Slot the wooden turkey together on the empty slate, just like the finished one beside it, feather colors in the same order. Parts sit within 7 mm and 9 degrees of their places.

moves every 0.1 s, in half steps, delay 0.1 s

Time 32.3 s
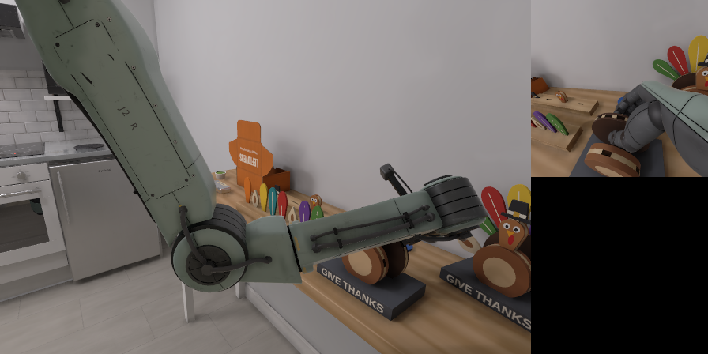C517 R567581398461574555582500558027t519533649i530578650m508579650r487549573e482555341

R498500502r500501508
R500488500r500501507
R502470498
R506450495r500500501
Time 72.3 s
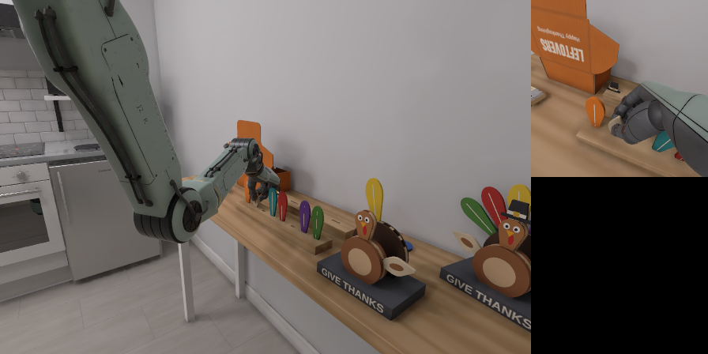C517 R493592494475590535580500560002t520546649i531568650m508567650r487550571e457556373

R500460498r500501497
R499454494498500500500
R502448478494500497500
R504440459489500491500r500501499
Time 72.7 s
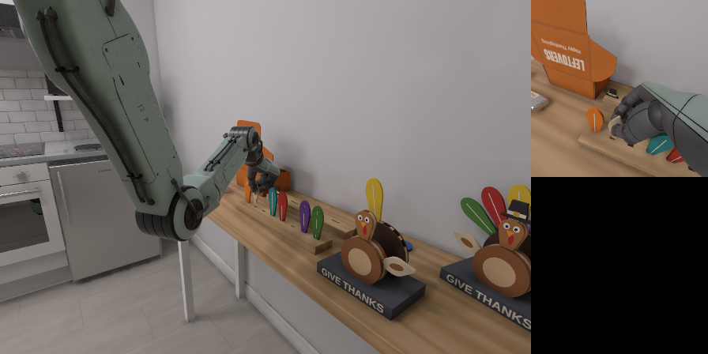C517 R493582491476591533580500559002t520546649i531568650m508567650r487550568e457556373

R506442439480500486500
R508448427472500481500
R514456420470498479500
R516462420468498479500
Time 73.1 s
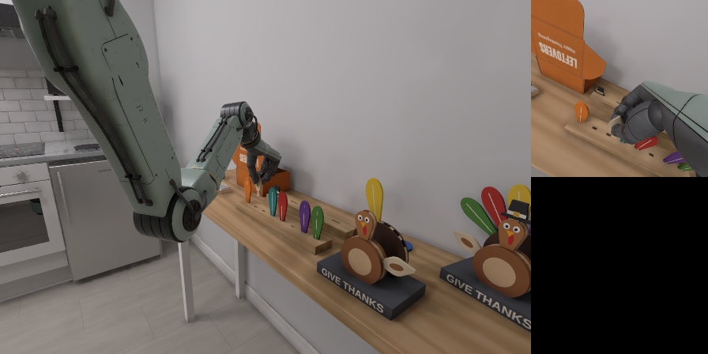C517 R496571478487597520581499559002t520546649i531568650m508567650r487551567e457556373

R519470417467500477500
R523476417467500477500
R527482415467500477500
R531486416467500477500
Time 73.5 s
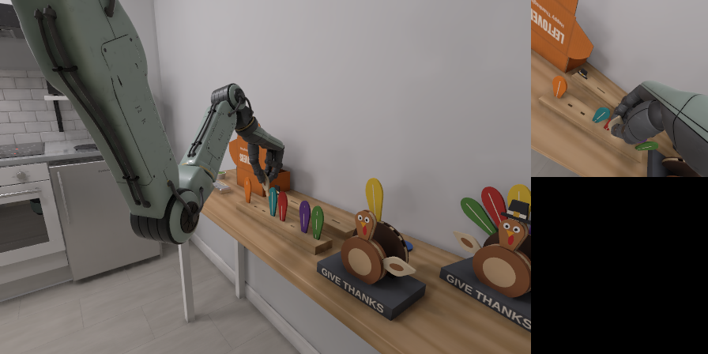C517 R502564456506600495580499560002t520546649i531568650m508567650r487551567e455557371

R535494418468500479500
R539502417468500479500
R544510421467500477500
R548518424467500477500
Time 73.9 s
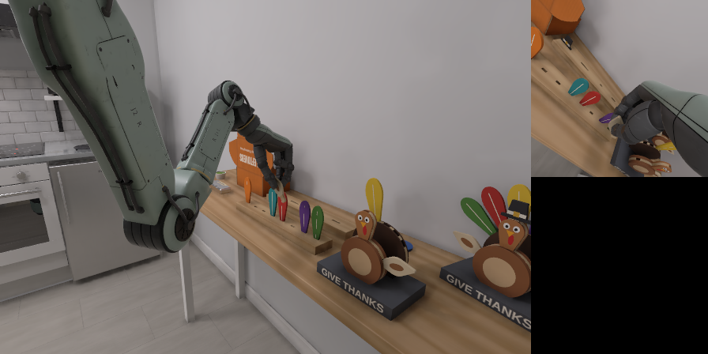C517 R510564440520595475580499560002t520546649i531568650m508567650r487551567e454558367

R553528430467500477500
R558536438467500477500
R561546447469500477500
R563554453469498477500
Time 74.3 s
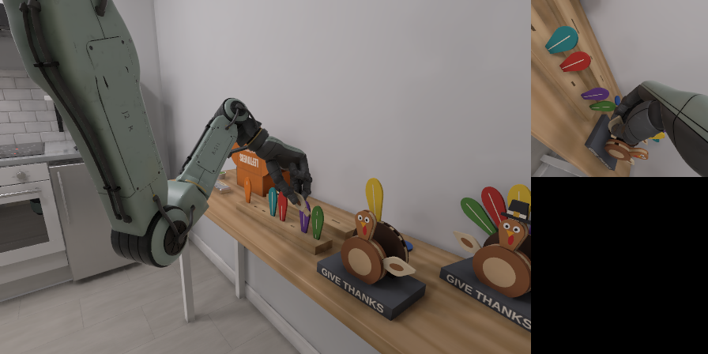C517 R525571423536580452580500560002t520546649i531568650m508567650r487551567e453561358

R560556461476498480500
R555554468485500488500
R541540471491498493500
R527524475
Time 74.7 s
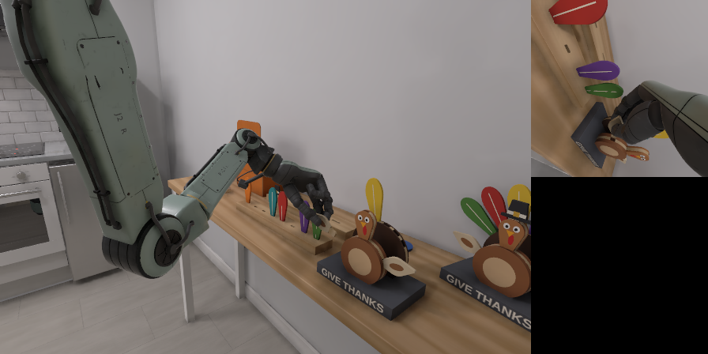C517 R536580416543569442580500560002t520546649i531568650m508567650r487551567e452561355

R513512487
hold
hold
hold
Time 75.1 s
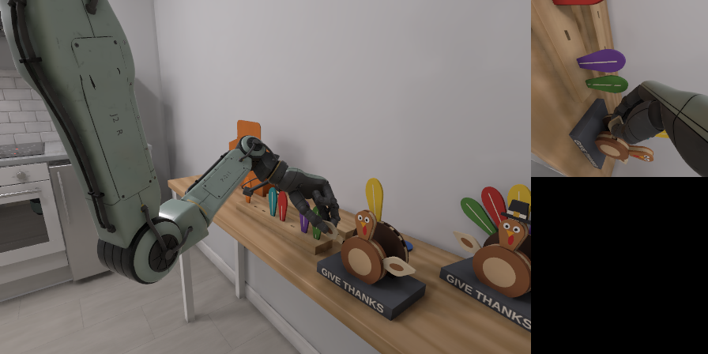C517 R538582413544569442580500561002t520546649i531568650m508567650r487551567e452562352

hold
R504498496498500502500
R507498493496498504500
R509500493
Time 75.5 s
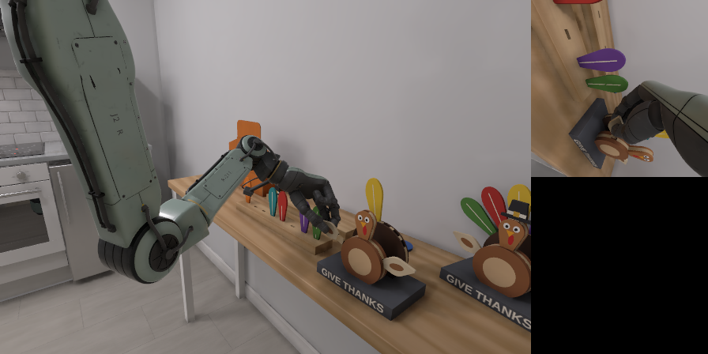C517 R539582413544568442579501561002t520546649i531568650m508567650r487551567e452562352

R509504491
R507504487
R508504485
R510506481500498500500
